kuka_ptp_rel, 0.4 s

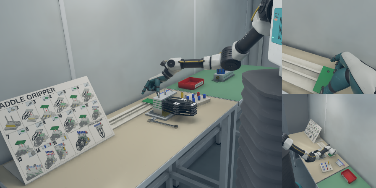R joints 17 42 64 60 -43 19, 526 -534 911, 30 44 -85, 82 -57 0, 72, tips 15 -12 123, 15 106 124, 7 44 74, -10 41 66, -21 39 59. Torso joints 463. Base. Camera 425 839 1394, 11 -94 -33, -99 -9 -7

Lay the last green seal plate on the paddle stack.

PTP_REL {A1 0.70, A2 -1.05, A3 -2.53, A4 0.72, A5 1.48, A6 -2.28}
GRIP(72.2)
